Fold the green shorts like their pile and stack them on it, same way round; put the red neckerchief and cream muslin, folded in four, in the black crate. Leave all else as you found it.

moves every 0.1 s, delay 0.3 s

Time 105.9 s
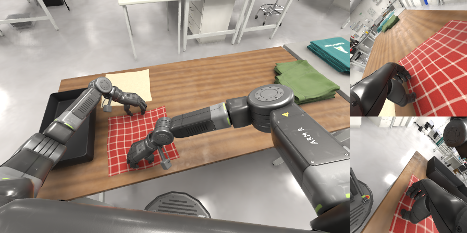C554 R469657298500600499403500475040t515519624i521574625m504574625r487575622l472577609e562574305 L453657362500600500403500475040t514480624i521426625m504425625r487425622l472423609e407603285 E506554

R501505499t500500501
R501504499 L500504499t501500500
R502503500 L500503499
R502502500
hold
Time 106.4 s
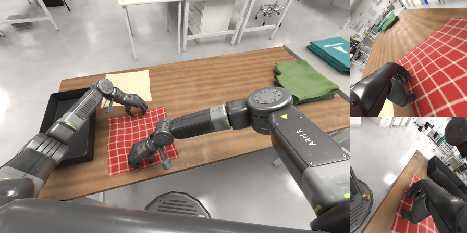C554 R469658298500600500403500475040t515519624i521574625m504574625r487575622l472577609e561576305 L453658363500600501403500475040t515481624i521426625m504426625r487425622l472423609e408603286 E506554

Ri499501500
Rt499500500 Li500499501
R501501499 L500502499
hold
Ri501500500 Lm501499500
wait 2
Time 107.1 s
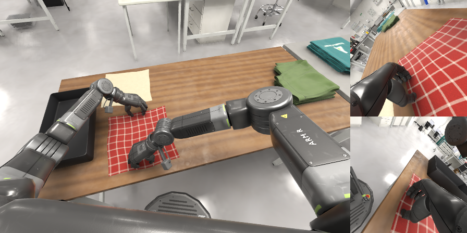C554 R470658298500600500403500475040t515519624i520575625m504574625r487575622l472577609e562576305 L453658362501600500403501475040t515481624i521426626m504426625r487425622l472423609e408603286 E506554

Rt500505500i500496500m500496500r500495500l500494500 Lt500495500i500506500m499505500r500505500l500505500
hold
R501502499i500496500m500496500r500495500l501495500 Li500507500m500505500r500505500l500505500
R501502499t500505500i500496500m500496500r500495500l501495500 L500503498t500496500i500507499m500505500r500505500l500505500
Rt500505500i500496500m500496500r500495500l500495500 Li500507499m500505500r500505500l500505500
Ri500496500m500496500r500495500l500495500 Lt500496500i500506500m500505500r500505500l500505500
Rt500506500i500496500m500496500r500495500l500495500 Lt500496500i500504500m500505500r500505500l500505500
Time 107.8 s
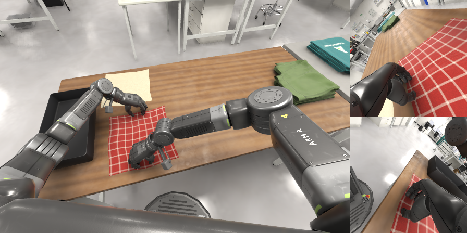C554 R470658298500600500403500475033t515522625i521570625m504570625r487569622l472571609e562576305 L453658362501600500403501475030t515476624i521431626m504431625r487431622l472429609e408603286 E506554

R501501499t500506499i500496500m500496500r500495500l500495500 Lt500496500i500505500m500505500r500505500l500505500
Rt500507499i500496500m500496500r500495500l500495500 Lt500496500i500505500m500505500r500505500l501505500
Rt500506500i500496500m500496500r500495500l500495500 Lt500495500i500505500m500505500r500505500l501506500
Ri500495500m500496500r500495500l500495500 L500502498t500495500i500505500m500505500r500506500l500505500
R501502499t500504500i500495500m500495500r500494500l500495500 Lt500495500i500505500m500505500r500506500l500505500
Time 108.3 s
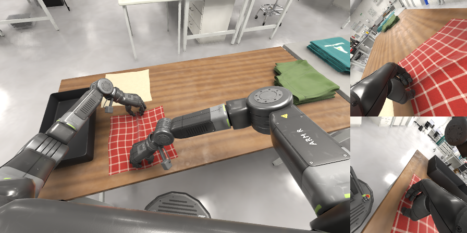C554 R470658298500600500403500475021t515527624i521564625m504563625r487561622l472562609e562576305 L453658362501600500403501474018t515472624i521440625m504439625r487439622l472437609e408603286 E506554

Rt500506500i500495500m500495500r500494500l500495500 Lt500495500i500505500m500505500r500506500l500505500
R501502499t500506500i500495500m500495500r500494500l500495500 Lt500494500i500506500m500505500r500506500l500505500
Rt500506500i500495500m500495500r501494500l500495500 Lt500494500i500506500m500505500r500506500l500506500
Rt500507500i500495500m500495500l501495500 L500503498t500493500i500506499m500506500l500505500
R501501499t501507500i500495500m500495500 Lt500492500
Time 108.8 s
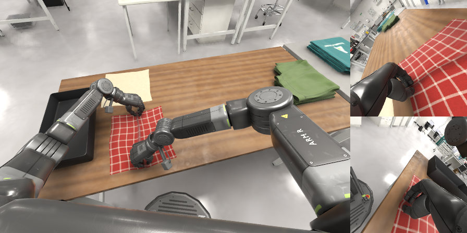C554 R470658298500600500403500475008t515533625i521557625m504556625r487552622l472554609e562576304 L453658362500600500403500474004t515466625i521447626m504446626r487448622l472445609e408603286 E506554

Rt501508499i500494499m500495500 L501503499t501489497i499506498m500503499
Ri500497499m500499500 Lt503472489i497515494m501507496
R501502500500500500500t503521492i499489496m500494497 L501503499t505459477i496523488m501511493
Rt505536483i498482492m501490495 L501502499t506455474i494524487m501512493
Rt507545474i497476488m501487493 Li493523488
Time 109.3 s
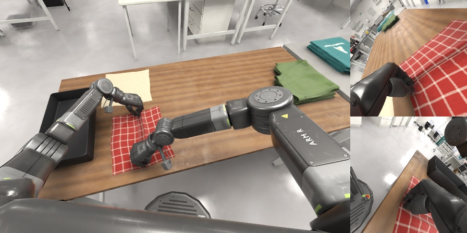C554 R470658298500600500403500475000t514537626i522552626m504550626r488548622l473549609e562576305 L453658362500600500403500474000t515463626i522450626m504452626r487453622l472451609e408603286 E506554

L501501499t507458475i494525487
R501502498
L501502499t507458475
hold
hold
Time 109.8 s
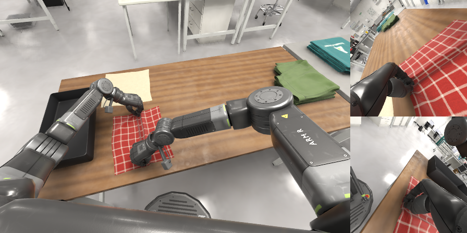C554 R470658298500600500403500475000t515541625i521550626m507550626r488548622l473549609e562576304 L453658362500600500403500475000t514459625i522450626m505452625r487453622l472451609e408603286 E506554

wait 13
R502502498
hold
hold
hold
hold
hold
hold
hold
hold
hold
hold
hold
R502499498 L500500499
R502496498 L500496499
R502491499 L500491499
R502486499 L500485499
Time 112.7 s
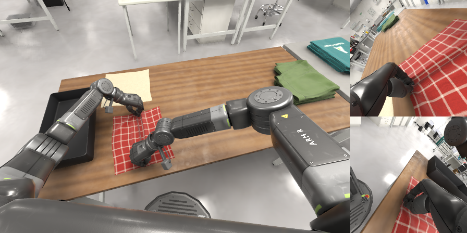C554 R469658298500600500403500475000t515541625i522551626m508550626r488548622l473549609e562576305 L453658362500600500403500474000t514459625i522450626m505452625r487453622l472451609e408603286 E506554

R502482498 L500480499
R501480498 L500478499
R501479499 L500477499500500501500
R501479499 L500477499
R501479499499500502500e505488502 L500477500499500502500
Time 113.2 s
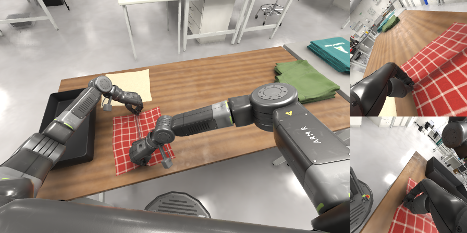C554 R470652298500600500403500475000t515541625i522551626m508550626r488548622l473549609e564571305 L453653361500600500403500475000t514459625i522450626m505452625r487453622l472451609e406602285 E506554

R501478498499499503500 L500478500499500503500
R501478499499499503500 L501478500499500503500
R502479498499500503500 L501478499499500503500
R501479499499500504500 L501477499499500504500
R501478499499500504500 L501477499499500504500
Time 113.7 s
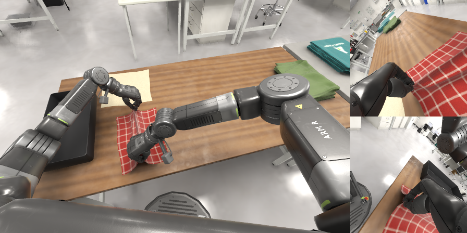C554 R470642298497600499403497474000t515541625i522551626m508550626r488548622l473549609e567566306 L453643361497600499403497475000t514459625i522450626m505452625r487453622l472451609e404598287 E506554

R501479499499500504500 L501478500499500504500
R501479498499500504500 L500478500499500504500
R501479499499500504500e509493500 L500478499499500505500
R501479499499500504500e508493500 L501478499499500505500
R501480499499500504500e509496499 L501481499499500504500
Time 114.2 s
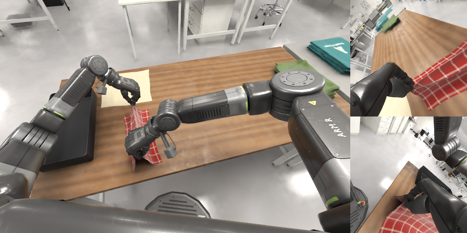C554 R470633298492600498404491474000t515541625i522550626m508550626r488548622l473549609e570564306 L453633361492600497404491475000t514459625i523450626m505452625r487453622l472451609e403595290 E506554

R501482498499500504500e507497499 L501482500500500503500
R501487498 L501486499500500502500
R501490498499500502500 L501490499
L501494499
hold
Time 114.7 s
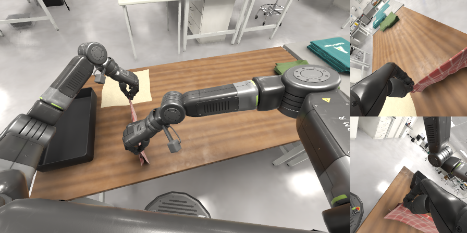C554 R470623298485599496405485474000t515541625i522550626m508550626r488548622l473549609e575561306 L452623361485599496405484475000t514459625i523450626m505452625r487453622l472451609e404590293 E506554

hold
R501499499
hold
hold
hold
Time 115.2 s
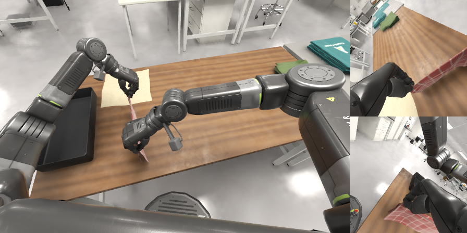C554 R470621298483599495405483475000t515541625i522550626m508550626r488548622l473549609e576560306 L452621361484599495405483475000t513459625i523450626m505452625r487453622l472451609e404589294 E506554

L500499499500500501500
hold
hold
hold
hold
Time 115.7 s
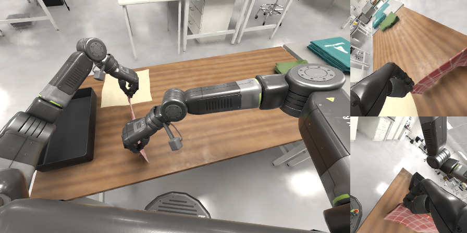C554 R470621298483599495405483475000t515541625i522550626m508550626r488548622l473549609e576560306 L452621361483599495405483475000t513458624i522450626m505451626r487453622l472451609e404589294 E506554

hold
hold
hold
hold
hold
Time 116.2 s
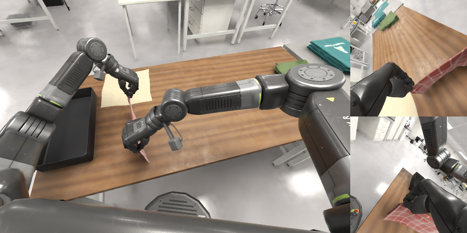C554 R470621298483599495405483475000t515541625i522550626m508550626r488548622l473549609e576560306 L452621361483598495405482475000t513458624i522450626m505451626r487453622l472451609e404589294 E506554

R502501499 L502500500
R503504499500500501500 L504503500500500501500
R505508500499500502500 L507506500500500502500
R507510501499500503500 L509508500500500503500
R510511502499501503500 L511510502500501503500
R512510502500501503500 L513510502499501504500
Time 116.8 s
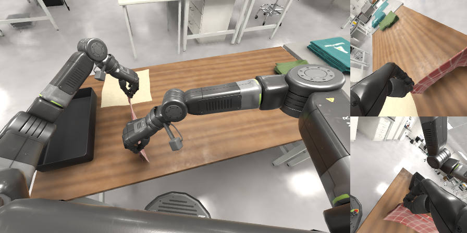C554 R470622298483598495405482475000t515541625i522550626m508550626r488548622l473549609e577562305 L453622361482598495405482475000t513458624i522450626m505451626r487453622l472451609e405589295 E506554

R514510502499500504500 L515509503499500504500
R515509502499500504500 L516508503499500503500
R516509503499500503500 L516509503500500503500
R516508503500500503500 L516508503500500503500
R516509503499500503500 L515509503500500503500
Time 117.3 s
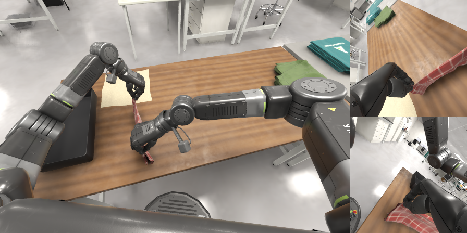C554 R475627299477597494406476475000t515541625i522550626m508550626r488548622l473549609e584570302 L458627363477597494406476476000t513458624i522450626m505451626r487453622l472451609e410591298 E506554

R515510503499500503500 L515509503499500503500
R514511503499500503500 L514510502499500503500
R514511502499500503500 L514510502499500503500
R514511501499500503500e511512489 L514511502500500503500
R513512502500500503500e510511489 L513511502500500503500
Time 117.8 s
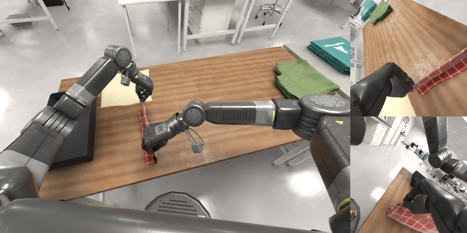C554 R482632301472596493407471476000t515541625i522550626m508550626r488548622l473549609e591577296 L465632365472596492407471476000t513458624i522450626m505450627r487453622l472451609e417591301 E506554

R513513502500500503500 L513512502500500503500
R513512502499500503500 L512512503500500503500
R513512502499500503500 L513512502499500502500
R513512502 L513511502499500502500
R513512502499500502500 L513512502500500503500
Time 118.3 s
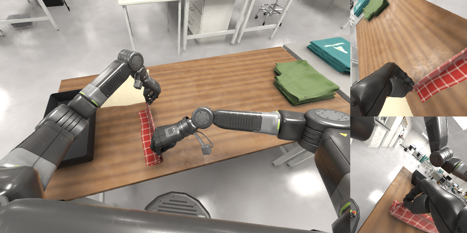C554 R488638303468594492409467476000t515541625i522550626m508550626r488548622l473549609e595583292 L471638366467594492409466476000t513458624i522450626m505450627r487453622l472451609e423592303 E506554

R512511502499500503500 L513511503500500503500
R513512503499500503500 L512511503500500503500
R513512502500499503500 L513511503500500502500
R513512502500500502500 L513512502500500502500
R513512502499500502500 L513512502500500502500
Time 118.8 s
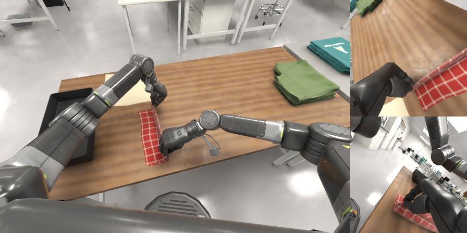C554 R494645305463592490410462477000t515541625i522550626m508550626r488548622l473549609e599590284 L478645368463592490411461477000t513458624i522450626m505450627r487453622l472451609e432592306 E506554

R512511502 L512510502500500502500
R513511502500500502500 L513510503
R513510503 L513510503500500501500
R514510503e504502496 L513509502
R512508502 L513507502
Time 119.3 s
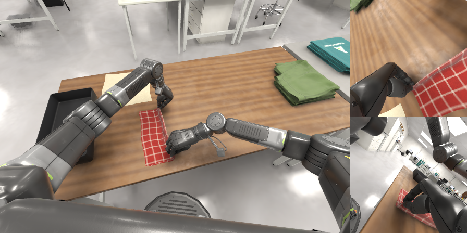C554 R500651306460591489412459477000t515541625i522550626m508550626r488547622l473549609e601594280 L483651369460591489412458477000t513458624i522450626m505450627r487453622l472451609e439592307 E506554

R511506502 L511506502
R509504501 L509504502
R506503500 L506502501
R503501500 L503500500
hold
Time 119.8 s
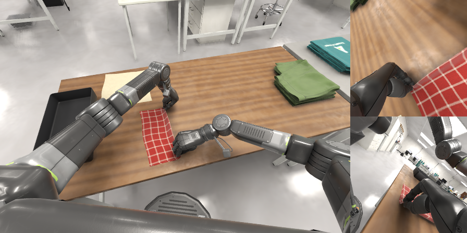C554 R507655308459591490412458477000t515541625i522550626m508550626r488547622l473549609e603595277 L490656371459590489413457477000t513458624i522450626m505450627r487453622l472451609e449591308 E506554

hold
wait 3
R498499499 L498499499
hold
hold
hold
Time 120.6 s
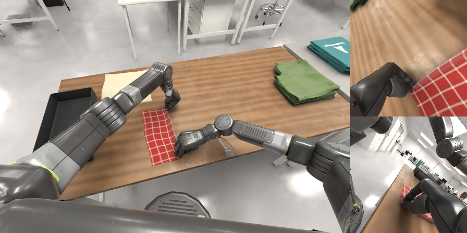C554 R508656308459591490412458477000t515541625i522550626m508550626r488547622l473549609e603596277 L491656371459590489413457477000t513458624i522450626m505450627r487453622l472451609e450590308 E506554

Rt506542476i497477488m497488493 Lt508460476
R500498499t504531484i498485493m497494495r499504500l499505500 L500498500t506471485i497516492m500507494r500496500l499496500
R501498499t501507495i499502498m497505498r499511500l499511501 Lt503494496i499498498m499493499r499486501l499489501
R501498499t501489500i500512500m498513500r500515501l499516500 L501497500t503512500i499487500m499487500r500484500l500482501
R501498499t502486500i502517500m499515500r501510499 Lt503516501i500482501m499486499r501490499l501488500
Rt501484501i501513500m499512501r500508499l501506499 L501497499t503517502i499486500r501493499
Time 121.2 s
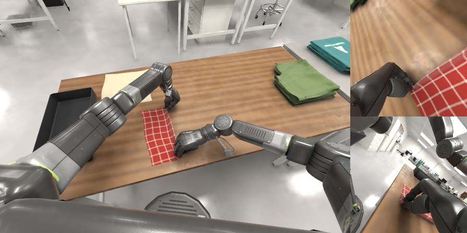C554 R508656308459591490412458477000t513541624i520553626m505551625r487552622l472554610e603595277 L491656371459590489413457477000t512457623i521449626m504447626r487448622l471447610e450590308 E506554

R501498500t500494500i500504499m499505500l501504500 Lt500507501i500495500m500496500l501497499
Ri500499499m500500501 Lt500501500i500501499
Ri500498500m500499500 Li500502500m500501500
L500499499
Li500501500
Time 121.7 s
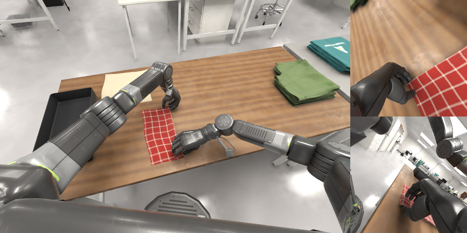C554 R508655308459591489412458477024t515527624i521566625m504566625r487565621l473567609e604595277 L491656372459590489413457477025t515473625i521433625m504434626r488434621l473433609e451590309 E506554

R501496499500500499500t500494500i500507500m500507500r500507500l500508500 L501495499t500505500i500495500m500494500r500494500l500494500
R503489500500500498500t500490500i500511500m500511500r500511500l500511500 L502489500500500498500t500510500i500489500m500489500r500489500l500489500
R505483501501500497500 L503483500501500496500l500490500
R506480501501500495500 L502480499501499494500t500506500
R505482502501501493500 L500481496502498493500i500499500
R502485504501503492500l500501500 L494485495502496493500
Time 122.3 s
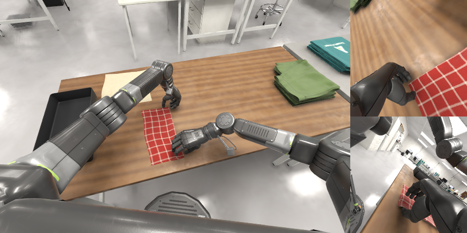C554 R509652309461592490411460477040t515520624i521575625m504575625r487575621l473577610e605593277 L492652372461591490412460477040t515480624i521425625m504425626r488425621l473423609e449590309 E506554

R499488505501506492500 L489489492502493493500
R498491506500509492500e502481510 L484492490501491492500
R497492508499511493500e501481511 L481493488501489492500
R497492510499513493500 L478493487501486493500e464512484
R496494511499514493500 L476494486501484494500
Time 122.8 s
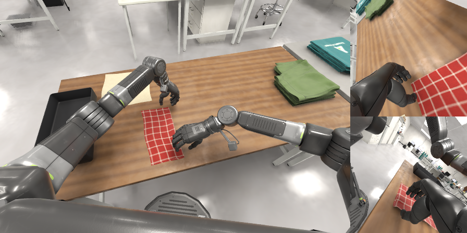C554 R511646311473596493405472483043t515518624i521576625m504576625r487576621l473579609e608584281 L490646369473596490410471468044t515483624i521424625m504423625r488423621l473421609e437594305 E506554

R496494513499516494500 L475494485501483494500
R496496513498517494500 L475496484501483495500
R496496514498518495500 L476496484501482495500
R495496514498518496500 L478496484501481495500
R496497514498519496500 L481497484501481495500
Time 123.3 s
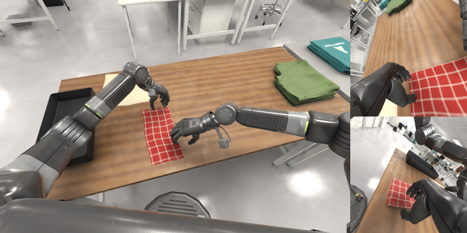C554 R510644318482598496402483509043t515518624i521576625m504576625r487576621l473579609e607574287 L479643362487598487419482444044t515483624i521424625m504423625r488423621l473421609e419601295 E506554

R496498513498519497500e492490509 L485498484502482496500
R496499513498518498500 L488499484502482496500
R495500512497517499500 L491501484502483496500
R494502512497517499500 L493502483502483496500
R493504513498517499500 L494504482502484497500
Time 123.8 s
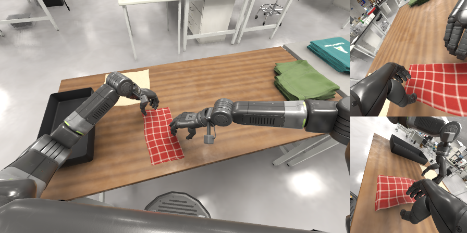C554 R508643325488599497409489539043t515518624i521576625m504576625r487576621l473579609e604569292 L471643355499599488440490421044t515483624i521424625m504423625r488423621l473421609e408606283 E506554

R491505513498516500500 L495506481502484497500
R490507513498515501500 L496508480503485497500
R489509512498515501500 L497510479503486497500
R487511512498515501500 L498511478503486497500
R486512512498515501500 L500512477503486497500
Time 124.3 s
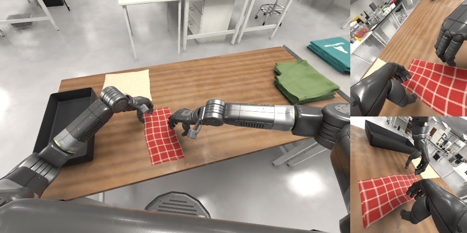C554 R504645332487599496423493563043t515518624i521576625m504576625r487576621l473579609e600577292 L468645347508599493464497407044t515483624i521424625m504423625r488423621l473421609e403611270 E506554

R486512512498513500500 L501512477503486498500
R488511510499512500500 L502511479503488498500
R490509509499510500500e484511502 L502510483502490498500
R493508506499508501500e488508501 L502508487502492498500
R496504504500505500500 L502504492501495499500
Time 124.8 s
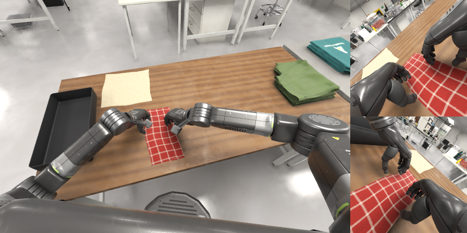C554 R497651338485599495440495580043t515518624i521576625m504576625r487576621l473579609e591587292 L468651337514599501487503401044t515483624i521424625m504423625r488423621l473421609e404617256 E506554

R498502501500502500500
hold
hold
hold
hold
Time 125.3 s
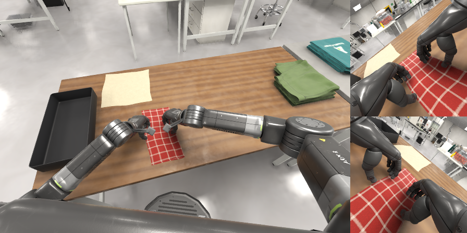C554 R495654340485599496446496584043t515518624i521576625m504576625r487576621l473579609e587590292 L468654333516599504495505400044t515483624i521424625m504423625r488423621l473421609e405619250 E506554

L501500499
R502499500
L502500499
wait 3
R502501500 L502501500
R504505500 L504506502
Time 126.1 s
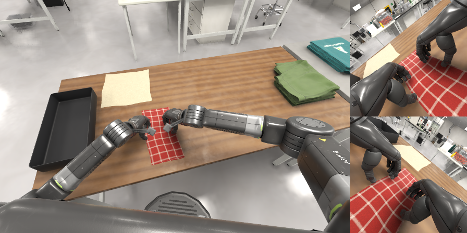C554 R495654340485599496446495584043t515518624i521576625m504576625r487576621l473579609e587590292 L469654333515599504494505400044t515483624i521424625m504423625r488423621l473421609e406619250 E506554

R505509499 L505509503
R505510499 L505510503
R504510499 L504509502
R502508499 L503507501
R500506499 L502507499
Rt500499501 L501505499t501499500
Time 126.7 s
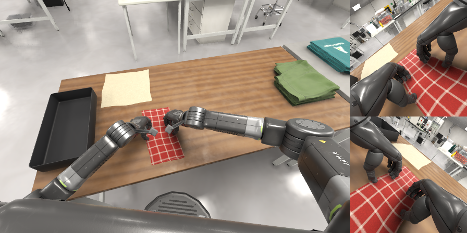C554 R497657340485599496446495584043t515518624i521576625m504576625r487576621l473579609e588591291 L470658334515599504494505400044t515483624i521424625m504423625r488423621l473421609e408621251 E506554

R500505500t500499501 L500504500
R501504500 Lt502500501
hold
L500503500t502499501m501500500
R501503500
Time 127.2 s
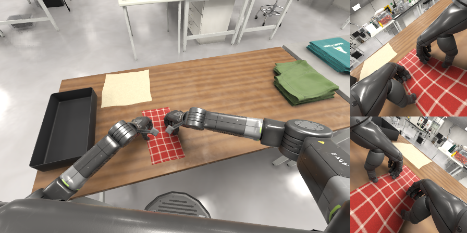C554 R497658341485599496446496584044t515518624i521576625m504576625r487576621l473579609e587591292 L471658335515599504494504400044t514483624i521424625m504423625r488423621l473421609e408621252 E506554

Rt500499501 Lt503499500
hold
Rt500498501 L501503499t503498500m499500500
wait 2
Lt501499500
Rt500503499i500498500m500497500r500498500l500498500 Lt500497500i500503500m500503500r500503500l500502500
Rt500506499i500496500m500495500r500496500l500496500 Lt500495500i500505500m500505500r500505500l500504500
Ri500496500m500495500r500496500 Li500505500m500505500l500504500
Ri500496500m500495500r500495500l500496500 L500503500t500495500i500505500m500505500r500505500l500504500
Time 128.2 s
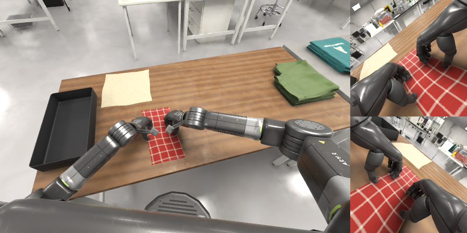C554 R497658341485599495446496584043t515518625i521576625m504576625r487576621l472578609e587591292 L471658335515599504494504400042t516482625i521425625m504424625r488424621l473422609e408621251 E506554

Rt500504500i500496500m500495500r500496500l500496500 Lt499495500i500505500m500505500r500505500l500504500
Ri500496500m500495500r500496500l500496500 Li500505500m500505500r500505500l500505500
Rt500504500i500496500m500495500r500496500l500496500 L500504500t499495500i500505500m500505500r500505500l500505500
Rt500504500i500496500m500495500r500496500l500495500 Lt500494500i500505500m500505500r500505500l500505500
Rt499505500i500496500m500495500r500496500l500495500 Lt500494500i500505500m500505500r500505500l500505500
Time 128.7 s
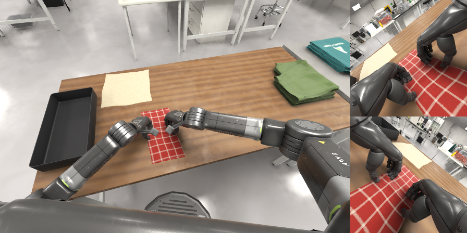C554 R497658341485599496446496584031t515522624i521569625m504568625r487569621l472572609e587591292 L471658335516599504494505400030t515477625i521433625m504432625r488432621l472429609e408621252 E506554

R501504500t499505500i500496500m500495500r500496500l500494500 Lt500493500i500505500m500506500r500505500l500505500
Rt500505500i500496500m500495500r500496500l500494500 L499503500t499494500i500505500m500506500r500505500l500506500
Rt500505500i500496500m500495500r500496500l500494500 Lt499493500i500506500m500506500r500505500l500506500
Rt500505500i500496500m500495500r500496500l500494500 L499504500t499493500i500506500m500506500r500505500l500506500
Rt500505500i500496500m500495500r500496500l500494500 Lt500493500i500506500m500506500r500505500l500506500
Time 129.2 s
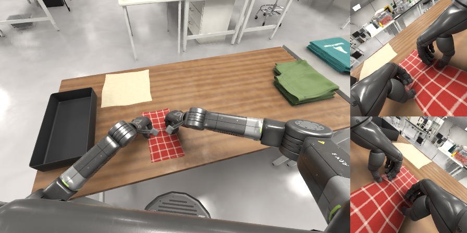C554 R497658341485599496446495584021t515526624i521564625m504562625r487563621l472564610e587591292 L471658335516599504494505400016t516471625i521440626m504439626r488439622l472436609e408621251 E506554

Rt500505500i500496500m500495500r500496500l501494500 Lt500493499i500506499m500506499r500505500l500506500
Rt500505500i500495500m499500500r500496500l501494500 Lt500492499i500507499m500500499r500505500l501506500
Rt500505500i500495500m500501500r500495500l500494500 Lt500491499r500505500l501506500
Rt500506500i500495500r500495500l500495499 Lt500488496i499506498m500503499r500505500
Rt499506500i500495500r500495500 Lt502473488i498515493m500509497
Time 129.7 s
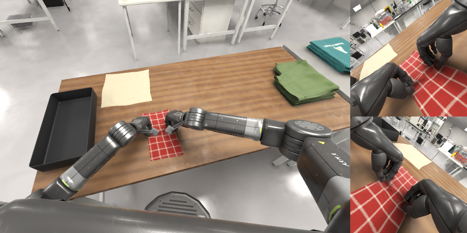C554 R496658341484599496446495584007t515534625i521557625m504556625r487556621l472554610e587592291 L471658335516599504494505400002t515463625i521447626m504445625r488448622l472447610e408621251 E506554

R502504500t499506499i500494499r500495500 Lt505461478i497523489m501513495
Rt499502499i500493498r500495500 Lt506458475i498525487m501513494
Rt501518493i499490496m500496498r500498500l500501500 L499504499
Rt503533485i498483492m500492496
Rt505543476i497477488m500489495 L499504499
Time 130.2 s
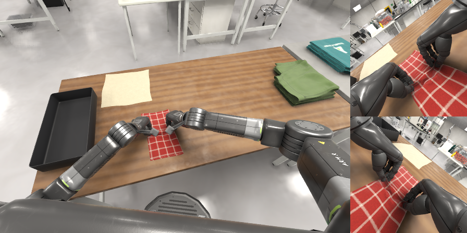C554 R497658341484599496446495584002t516537625i522552626m504557625r487548622l472549609e587592292 L471658335516599504494505400000t516461625i522447626m504446625r488453622l473451610e408621251 E506554

Rt506542476 L499505499i498526487
hold
Ri499474488 L499504499
Rt506541476m501490496
Rt506542476i498474487
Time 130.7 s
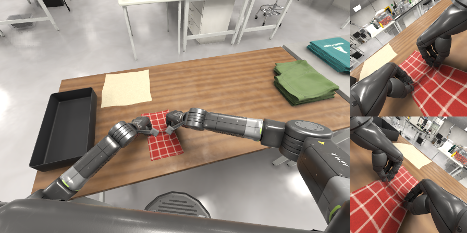C554 R497658341484599496446495584000t515540625i520554626m504555624r487548622l472550609e587592292 L471658335516599505494506400000t515460625i521446626m503447625r488453622l473451610e408621251 E506554

Ri498474487r500499500l500499500
Rm501490495 L499505499
hold
hold
L499504499t506459476
hold
hold
hold
L499505499
hold
hold
L499504499
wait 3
L499505499
hold
hold
R502501500 L499501499
R502496501499502499500 L499496499499501501500
R502489501 L498489500
R502481501500503500500 L498481500499502501500
